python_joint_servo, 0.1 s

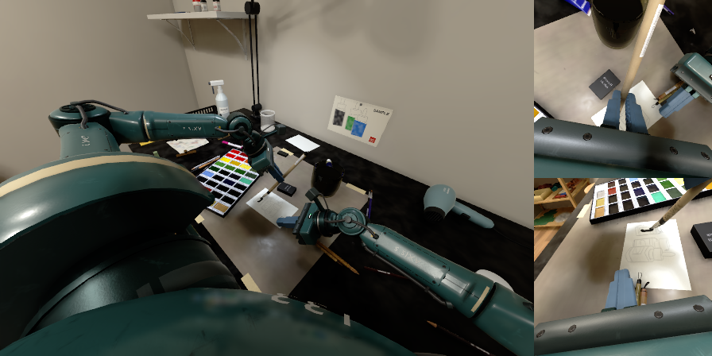R joints 68 -3 -98 74 -63 33 -58, 342 258 16, -27 80 -54, 95 32 0, 0. L joints 78 91 -86 118 -83 51 -20, 419 342 101, 40 -37 -84, -68 -73 0, 10. Torso joints 292. Base. Head 46 41. Camera 88 60 477, 52 54 -66, 72 -70 0
right.servo_j([1.183, -0.052, -1.714, 1.297, -1.100, 0.568, -1.008])
right.gripper.move(0.000)
left.servo_j([1.359, 1.591, -1.504, 2.067, -1.443, 0.893, -0.351])
left.gripper.move(0.010)
torso.move(0.292)
base.move(0.000, 0.000, 0.000)
head.move(0.800, 0.722)

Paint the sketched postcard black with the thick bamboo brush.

right.servo_j([1.184, -0.054, -1.719, 1.292, -1.102, 0.570, -1.006])
left.servo_j([1.348, 1.635, -1.506, 2.123, -1.455, 0.879, -0.336])
left.gripper.move(0.000)
